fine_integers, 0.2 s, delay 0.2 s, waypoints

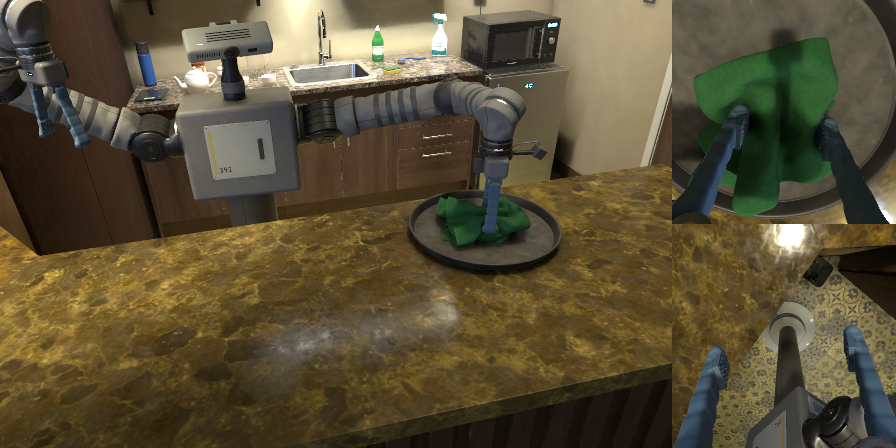R 326 -354 289, 0 0 -100, -66 -75 0, 124. L 483 570 52, 0 0 -100, 95 -32 0, 75. Camera 1439 109 645, -86 9 -51, 14 99 -5
32650,-35407,28943,-29385,11073,-38,12400,48287,56996,5230,-25493,-18322,-27,7538

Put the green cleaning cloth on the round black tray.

32622,-35398,28951,-29385,11075,-37,12400,48290,56994,6628,-25551,-18397,9,9038
